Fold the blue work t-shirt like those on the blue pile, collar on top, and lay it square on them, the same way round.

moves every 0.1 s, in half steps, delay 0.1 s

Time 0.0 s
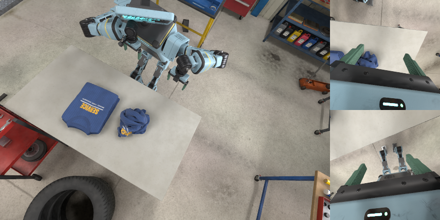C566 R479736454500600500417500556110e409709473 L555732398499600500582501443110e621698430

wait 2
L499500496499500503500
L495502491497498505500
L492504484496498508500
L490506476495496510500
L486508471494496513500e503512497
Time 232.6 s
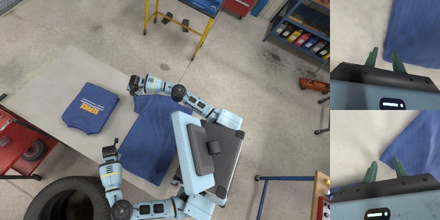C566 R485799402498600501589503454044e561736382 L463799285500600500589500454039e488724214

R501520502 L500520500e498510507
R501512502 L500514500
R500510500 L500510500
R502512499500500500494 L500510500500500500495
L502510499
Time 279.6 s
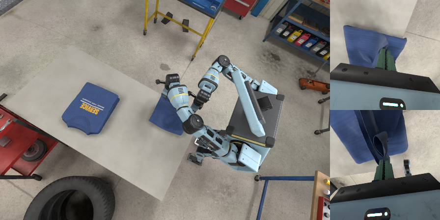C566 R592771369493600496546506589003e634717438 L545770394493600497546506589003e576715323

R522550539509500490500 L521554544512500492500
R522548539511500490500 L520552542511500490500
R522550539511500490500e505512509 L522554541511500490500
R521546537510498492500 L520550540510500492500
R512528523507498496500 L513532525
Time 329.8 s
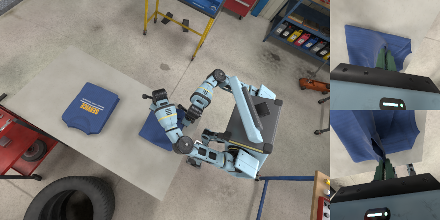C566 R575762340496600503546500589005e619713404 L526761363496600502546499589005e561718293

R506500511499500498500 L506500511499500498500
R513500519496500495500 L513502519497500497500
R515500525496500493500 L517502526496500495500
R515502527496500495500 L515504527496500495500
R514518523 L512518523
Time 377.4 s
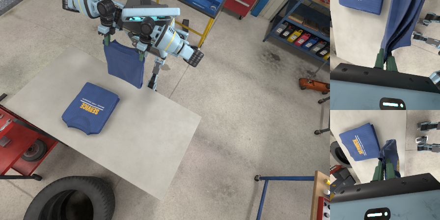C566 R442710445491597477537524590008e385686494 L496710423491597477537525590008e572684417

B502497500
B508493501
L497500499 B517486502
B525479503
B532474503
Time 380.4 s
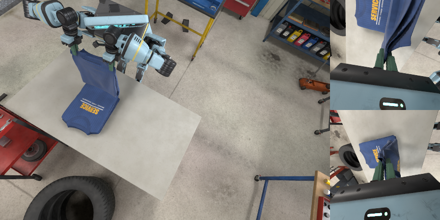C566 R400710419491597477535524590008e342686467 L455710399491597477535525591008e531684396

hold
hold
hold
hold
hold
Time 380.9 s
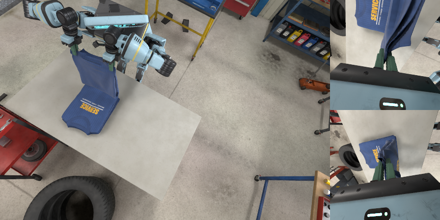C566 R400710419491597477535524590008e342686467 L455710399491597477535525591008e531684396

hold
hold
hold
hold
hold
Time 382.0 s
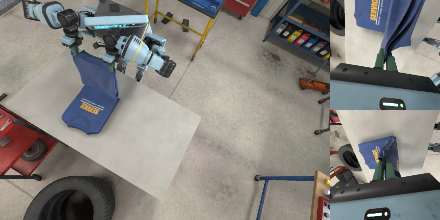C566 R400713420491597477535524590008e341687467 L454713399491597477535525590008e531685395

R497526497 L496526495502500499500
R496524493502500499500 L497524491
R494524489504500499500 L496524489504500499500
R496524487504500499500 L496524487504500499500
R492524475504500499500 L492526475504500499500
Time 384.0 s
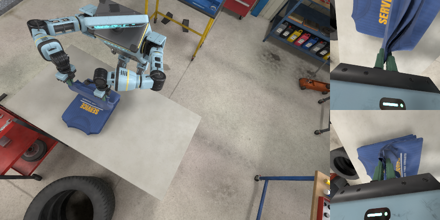C566 R387749387495599488536513592008e341708454 L441749366495599487536514592008e521706384

R484544459501500497500 L483544457504500499500
R482544460504500499500 L483544457
R483544457 L485546456502500499500
R485544456502500499500 L485544456501500497500
R485542461502500499500 L486542458
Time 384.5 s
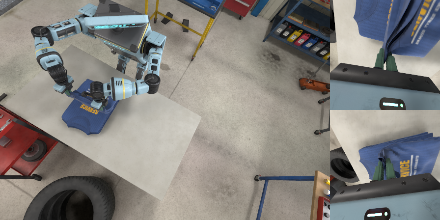C566 R382761376496599490536510593008e345714448 L437761355496599491536510593008e514713382

R483538463502500499500 L485538463502500499500
R486538465 L488536464
R486538465500500500500 L488538464
R486538465502500499500 L488538464500500500500
R487534467 L489534466
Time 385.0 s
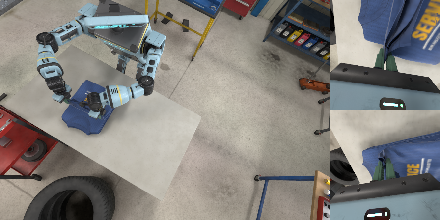C566 R378771366497600492536509593008e350721442 L433771345497600492536508593008e506719382

R493522479 L493520479
L497508492
hold
hold
hold
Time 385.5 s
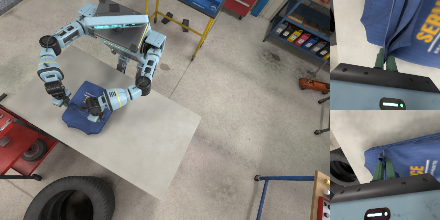C566 R377775362497600493536508593008e354723440 L431775341497600492536508593008e502722382

hold
L501500497
hold
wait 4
R501496504 L501496504
R507472521498500501500 L510474522
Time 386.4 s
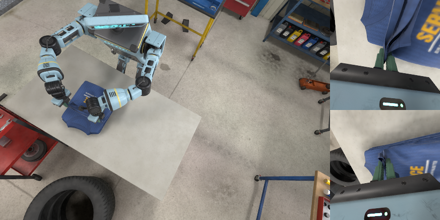C566 R377775362497600493536508593008e354723440 L432775341497600492536508593008e502722382

R514446542496500501500 L516448541498500501500e544462500
R520434554496500501500e465456533 L518434555496500501500
R522434558496500501500 L519434557496500501500
R520436554496500501500 L518436555496500501500
R520438554496500501500 L518440555496500501500
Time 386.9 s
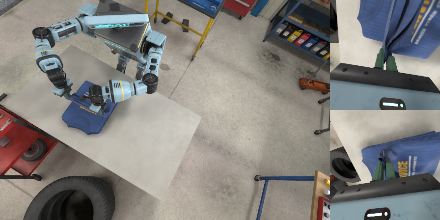C566 R382760374496599489536512593008e347715446 L436761353496599489536512593008e511713382

R520434554497500503500 L518436555
R520434554497500503500 L521436556498500501500
R520436554 L521438556496500501500
R520438552498500501500 L520438554496500501500
R522436554496500501500 L518438555496500501500
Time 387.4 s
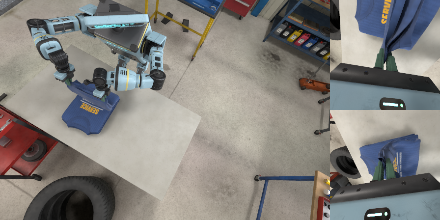C566 R387743389494599485536516592008e341706454 L442744368494599484536517592008e520705384

R520436554496500501500 L518438555
R520436554496500501500 L521438556498500501500
R520438554496500501500e500462525 L520438554496500501500
R520438554496500501500e504460524 L520438554497500503500
R520438552496500501500e504462524 L520440554496500501500
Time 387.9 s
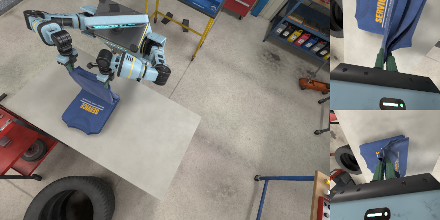C566 R393727403493598481536521591008e340697461 L447728382493598481535520591008e526696388

R517446545 L517446545
R514458535 L513460538
R513464532501500502500 L511464532500500500500e508474516
R513462532499498503500 L513464532
R513462533 L513462533498500501500
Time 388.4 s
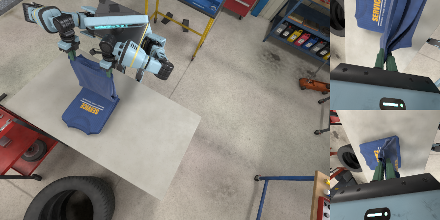C566 R397714414492597479535523591008e341689465 L451716393492597479535523591008e528688393

R513464532 L511466534
R512482530502500499500 L511482532502500499500
R511500528506502498500 L512500530508500497500
R511510528508500497500 L511510528509500497500
R512510530507500496500 L510512528508500497500
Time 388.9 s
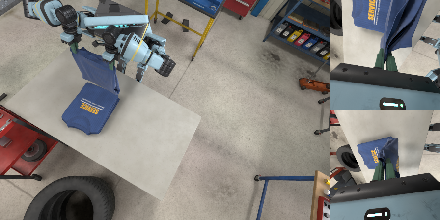C566 R400709423492598481535521591008e342685468 L455711401493598481535520591008e530684395

R510510530507500496500 L510510530508500497500
R510508530508500497500 L513508532508500497500
R512510530508500497500e498496507 L512508530508500497500
R511510528508500497500e498496507 L511510528508500497500
R506514517508500497500e496502501 L506516517508502497500
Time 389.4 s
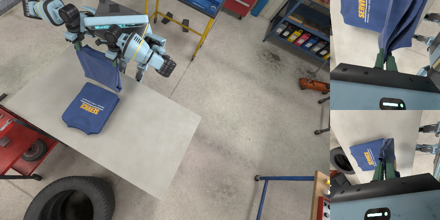C566 R403712431495599487536514592008e341686469 L458714409495599487535514593008e531685395

R502520506506500498500 L500520506506500498500
R500524500506500498500 L500524500506500498500
R500524500 L500524500506500498500
R500522500504500499500 L500522500504500499500
R500520500504500499500 L500520500504500499500
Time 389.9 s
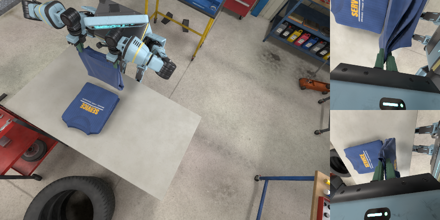C566 R404718432497600492536508593008e340688468 L458720411497600493536508593008e531688393

R500514500504500499500 L500514500
hold
hold
hold
hold
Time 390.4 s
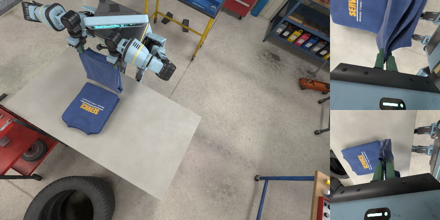C566 R404720432497600494536507593008e339689468 L458722411497600494536507593008e531689393

hold
hold
hold
hold
hold
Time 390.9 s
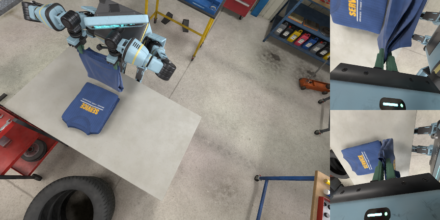C566 R404720432497600494536507593008e339689468 L458722411497600494536507593008e531689393

hold
R492504484498500501500 L494504483498500501500e501498502
R487508467496500501500 L489508466496500501500
R484510459496500501500 L484510459496500501500
R484510459496500501500 L484512459496500501500
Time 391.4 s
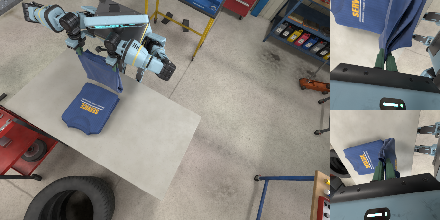C566 R402721428497600492536509593008e339690467 L457723406497600492536508593008e531689393

R485510461496500501500 L484510459494500502500
R485512463494500502500 L485510461494500502500
R485518463e498510494 L487516462
R485524463496500501500e498510494 L487524462496500501500
R485526463 L485528463
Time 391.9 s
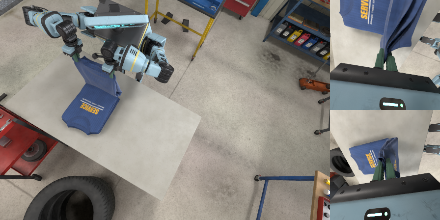C566 R398725417496599489536512593008e339694464 L453726396496599489536512593008e529693390

R485528463498500501500 L486526465496500501500
R485528463498500501500 L488526464
R485528463496500501500 L487526462496500501500
R485532463 L487532462
R485538461 L485536463
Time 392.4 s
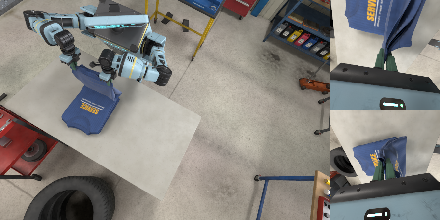C566 R394732407495599486536515592008e339698461 L449734386494599486536515592008e528697388

R485540461 L485540463e491516492
R485540461 L487540460
R487540462 L487540462
R487542462 L487540462
R485540461 L485540463499498498500
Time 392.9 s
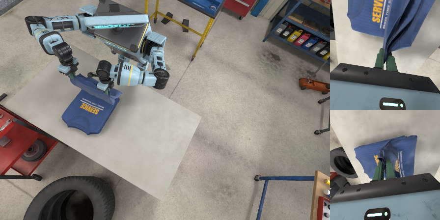C566 R390743396495599486536515592008e339705457 L445744376494599487536515592008e525703385

R485540461 L485540461
R483542461502500499500 L485540461500500500500
R484544459 L487540460502500499500
R484544459502500499500e509520484 L486544458502500499500
R484544459504500499500e513514483 L486544458502500499500
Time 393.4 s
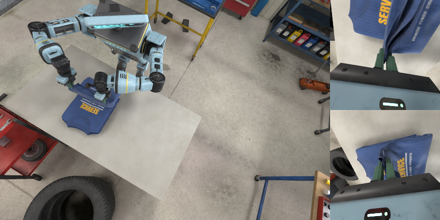C566 R386754386495599487536514592008e341711453 L441755365496599488535513593008e521709383

R484544459e516520478 L486544458502500499500
R484542459502500499500e515522480 L484540459502500499500
R484544459501500497500 L487544460504500499500
R484542459502500499500 L485542461
R485536461502500499500 L487536462500500500500
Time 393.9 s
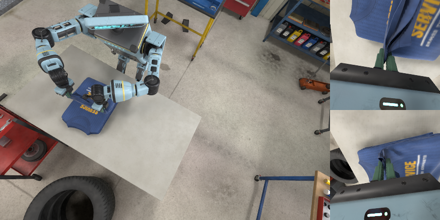C566 R382766374497599490536510593008e345717448 L437767355496600491536510593008e514716382

R486532465 L488530464
R487528467 L489526466500500500500
R487528467500500500500 L487526467
R487528467502500499500 L489528466501500497500
R487528467 L489526466
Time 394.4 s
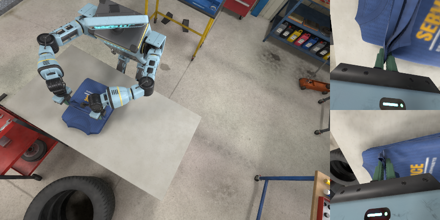C566 R378775364497600492536508593008e352723441 L433776344497600492536508593008e505722382

R487528467 L489528466
R487526468500500500500 L489524468
R493516479 L494516481
R497506492
hold
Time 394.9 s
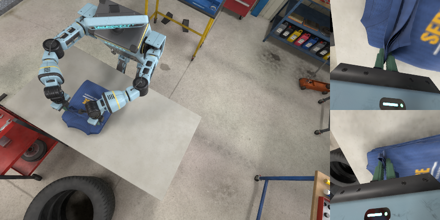C566 R375780357498600493536508593008e358726437 L430781338498600493536508593008e498725383

hold
hold
hold
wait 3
R497506492502500499500 L501506496502500499500
R496514487504500499500 L499514492504500499500
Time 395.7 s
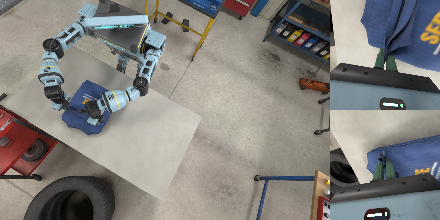C566 R375780358497600492536508593008e358726437 L430780338497600492536508593008e498725383

R497518484504500499500 L497518492504500499500
R495518485504500499500 L498518494504500499500
R496516489 L500516494
R497516491502500499500 L500516494502500499500
R495516491 L498516494501500497500
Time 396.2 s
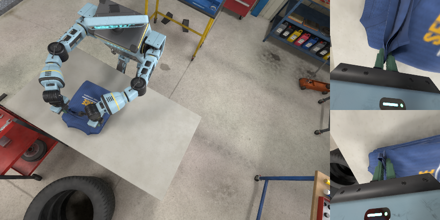C566 R374784354499600496536504593009e365729433 L430784337498600496536505593008e495728384

R497516492502500499500 L499518496501500497500
R496514495503500501495
R497510497501500502495
hold
hold
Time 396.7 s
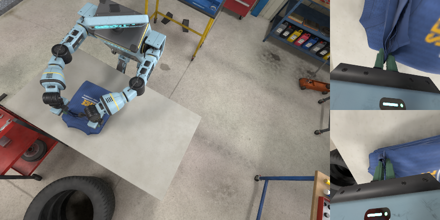C566 R374786353499600498536502593007e370730431 L430786336499600497536503593009e492729384

hold
L501510497
hold
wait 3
R495502491492500503506 L497504492494500502504
R494498487485500505519 L496498489489500504517
